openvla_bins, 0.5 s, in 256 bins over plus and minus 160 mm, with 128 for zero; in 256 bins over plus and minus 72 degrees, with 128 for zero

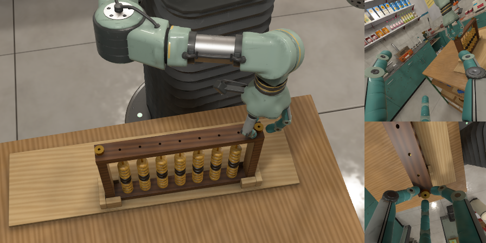R 161 8 1120, -1 53 85, 65 -64 41, 27, tips 0 -22 147, 19 11 146, -19 11 146. L 507 -197 1155, -49 77 -40, -87 -40 29, 142, tips 0 82 147, 71 -41 147, -71 -41 147. Camera 2013, 0 -53 -85

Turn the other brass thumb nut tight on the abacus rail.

128 128 128 129 74 41 49 128 128 128 128 128 128 128 128 128 128 128 128 128 128 128 255 128 128 128 128 128 128 128 128 128
